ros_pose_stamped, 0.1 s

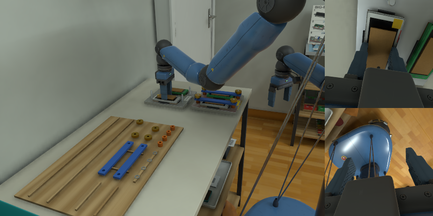R 243 -261 -10, 0 0 -100, -26 -97 0, 94. L 628 95 44, 1 0 -100, 34 -94 0, 39. Base. Camera -242 944 567, 66 -62 -44, -70 -71 -6
right_pose: {position: {x: 0.2433, y: -0.2614, z: -0.0096}, orientation: {x: -0.992, y: 0.130, z: 0.001, w: 0.001}}
right_gripper: {position: 0.0940}
left_pose: {position: {x: 0.6285, y: 0.0946, z: 0.0436}, orientation: {x: 0.985, y: 0.170, z: 0.003, w: 0.001}}
left_gripper: {position: 0.0391}
base: {forward: 0.0000, left: 0.0000, turn_left: 0.000}

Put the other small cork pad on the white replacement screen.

left_pose: {position: {x: 0.6285, y: 0.0946, z: 0.0412}, orientation: {x: 0.985, y: 0.170, z: 0.003, w: 0.001}}
left_gripper: {position: 0.0342}
base: {forward: 0.0002, left: -0.0001, turn_left: 0.000}
